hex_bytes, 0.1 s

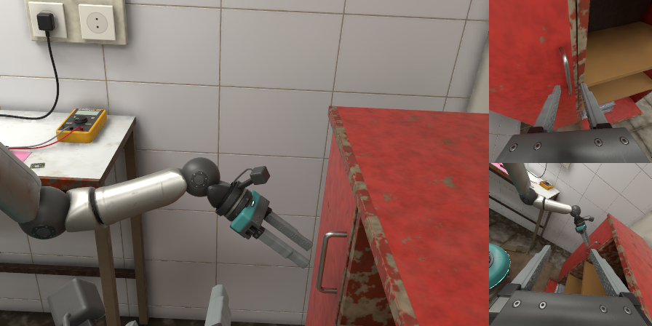R -51 348 332, 2 40 92, 90 -41 16, 80. L 128 549 685, 82 53 -20, -24 1 -97, 40. Camera 1293, 2 48 88, 100 -4 0

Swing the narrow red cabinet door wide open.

80080080080080080000081A7F0879800800800817
